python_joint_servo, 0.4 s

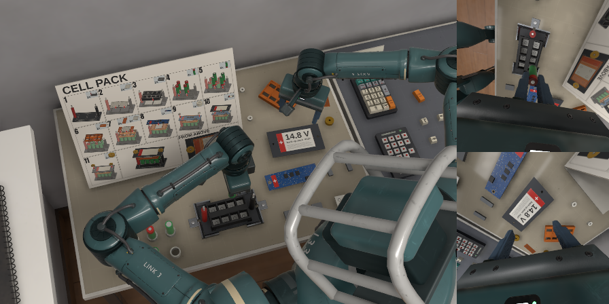R joints 91 38 -106 91 -90 74 -78, 497 -185 917, 0 0 -100, 76 65 0, 78. L joints 74 28 -83 111 76 -94 -20, 386 63 943, 0 0 -100, 98 -20 0, 17. Torso joints 435. Base. Camera -48 318 2144, 39 -21 -90, -46 -89 2
right.servo_j([1.581, 0.660, -1.854, 1.587, -1.569, 1.290, -1.359])
right.gripper.move(0.078)
left.servo_j([1.287, 0.485, -1.450, 1.931, 1.334, -1.647, -0.352])
left.gripper.move(0.017)
torso.move(0.435)
base.move(0.000, 0.000, 0.000)

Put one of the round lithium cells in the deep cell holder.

left.servo_j([1.254, 0.495, -1.470, 1.926, 1.294, -1.610, -0.364])
left.gripper.move(0.010)
